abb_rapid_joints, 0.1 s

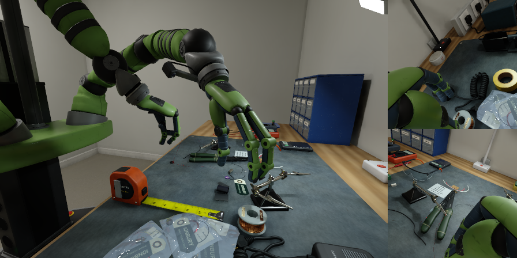R joints -25 34 -12 120 -35 -7 38, 583 -17 85, -7 30 -95, 97 26 1, 0, tips 16 28 146, 15 51 144, 6 35 80. L joints -15 71 30 53 125 -37 -168, 787 -175 109, 3 -3 -100, -77 63 -5, 67, tips 15 -28 146, 23 -109 144, 6 -109 144. Torso joints 406. Camera 822 -490 244, -29 93 -23, 95 30 0
T_ROB_R: MoveAbsJ [-24.9,33.7,-11.9,120.2,-34.6,-7.0,37.6], vmax, fine, tool0;
T_ROB_R: g_MoveTo 0.0;
T_ROB_R: Set_thumb [15.9,28.0,146.4];
T_ROB_R: Set_index [15.2,50.5,143.9];
T_ROB_R: Set_middle [6.3,34.9,80.4];
T_ROB_L: MoveAbsJ [-14.6,70.8,29.8,53.1,125.2,-37.4,-168.2], vmax, fine, tool0;
T_ROB_L: g_MoveTo 66.6;
T_ROB_L: Set_thumb [14.8,-27.6,146.4];
T_ROB_L: Set_index [23.1,-109.0,143.8];
T_ROB_L: Set_middle [6.1,-109.5,143.7];
Set_torso [405.8];

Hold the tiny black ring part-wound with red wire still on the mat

T_ROB_R: Set_thumb [14.9,31.0,146.4];
T_ROB_R: Set_index [15.2,51.6,143.9];
T_ROB_R: Set_middle [6.3,33.9,81.4];
T_ROB_L: MoveAbsJ [-15.3,72.7,30.6,50.2,125.3,-38.0,-170.3], vmax, fine, tool0;
T_ROB_L: g_MoveTo 67.1;
T_ROB_L: Set_thumb [14.5,-27.3,146.8];
T_ROB_L: Set_index [23.2,-109.2,143.8];
T_ROB_L: Set_middle [6.1,-109.3,143.7];
